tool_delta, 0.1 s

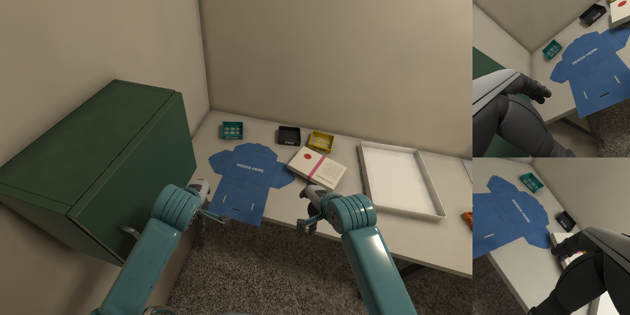R 206 592 312, 0 100 0, 1 0 100, 96, tips 15 -12 123, 21 106 124, 4 106 125. L -89 560 307, 0 100 0, -1 0 -100, 96, tips 15 12 123, 21 -106 124, 4 -106 125. Base. Head 1 49. Camera 812, 0 75 66, 100 0 0

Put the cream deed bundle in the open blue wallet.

R499501500500500500500 L501499500500500500500 B516452554
